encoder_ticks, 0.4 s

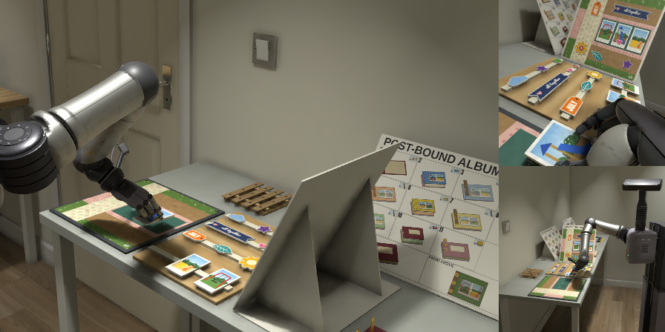R joints 112 16 38 107 80 87 29, 480 -165 861, 53 -21 -82, -36 -93 0, 25, tips 13 12 105, 13 62 105, 5 37 56, -9 35 50. Torso joints 760. Base. Camera -723 -888 1509, 87 35 -35, 38 -92 3
3318,2228,2478,3260,2959,3036,2377,25,13,12,105,13,62,105,5,37,56,-9,35,50,760,0,0,2048

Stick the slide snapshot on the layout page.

3203,2100,2517,2975,2997,3035,2271,10,13,21,103,13,54,103,5,37,54,-9,35,48,760,0,0,2048
